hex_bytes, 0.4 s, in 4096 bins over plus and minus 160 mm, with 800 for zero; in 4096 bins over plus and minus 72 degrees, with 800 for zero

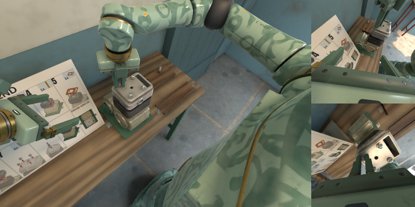R -53 448 362, -1 100 0, 96 1 29, 12. L -202 434 240, 46 58 67, 83 -1 -56, 110. Base. Camera 1457, 12 83 55, 99 -15 0

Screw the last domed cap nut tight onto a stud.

7F97FA7FF80980379FEEE800800800800800800000800800800
